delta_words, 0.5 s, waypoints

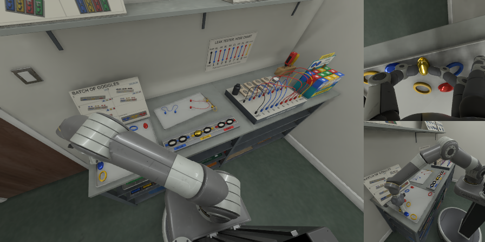R -499 760 345, 0 100 3, -11 -3 99, 19, tips 0 -24 158, 30 119 162, 0 18 160, -30 119 162. Base. Camera 1593, 0 78 62, 100 0 0

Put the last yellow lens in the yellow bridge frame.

R up 18 close 15t500506498i500490507m500491496r500490507 B500500500
